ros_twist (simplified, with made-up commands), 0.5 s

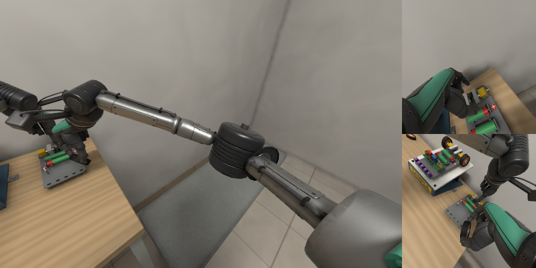R 568 189 948, -7 10 -99, 71 71 2, 27, tips 14 17 124, 15 74 125, 6 46 62, -10 43 56, -22 41 51. L 728 300 916, 1 0 -100, -91 -42 -1, 36, tips 15 -12 124, 15 -82 125, 6 -44 74, -10 -40 66, -21 -39 59. Base. Head -20 26. Camera 166 -32 1264, 75 -31 -58, -34 -94 6

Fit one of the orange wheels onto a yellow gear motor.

right_twist: {linear: {x: 0.031, y: -0.012, z: -0.009}, angular: {x: 0.50, y: 0.37, z: -0.31}}
right_gripper: {position: 0.012}
right_thumb: {thumb_x: 0.000, thumb_y: 0.000, thumb_z: 0.000}
right_index: {index_x: 0.000, index_y: 0.000, index_z: 0.000}
right_middle: {middle_x: 0.000, middle_y: 0.000, middle_z: 0.000}
right_ring: {ring_x: 0.000, ring_y: 0.000, ring_z: 0.000}
right_little: {little_x: 0.000, little_y: 0.000, little_z: 0.000}
left_twist: {linear: {x: 0.000, y: 0.000, z: 0.000}, angular: {x: 0.00, y: 0.00, z: 0.00}}
left_gripper: {position: 0.036}
left_thumb: {thumb_x: 0.000, thumb_y: 0.000, thumb_z: 0.000}
left_index: {index_x: 0.000, index_y: 0.000, index_z: 0.000}
left_middle: {middle_x: 0.000, middle_y: 0.000, middle_z: 0.000}
left_ring: {ring_x: 0.000, ring_y: 0.000, ring_z: 0.000}
left_little: {little_x: 0.000, little_y: 0.000, little_z: 0.000}
cmd_vel: {linear: {x: 0.000, y: 0.000}, angular: {z: 0.000}}
head: {pan: 0.00, tilt: 0.00}
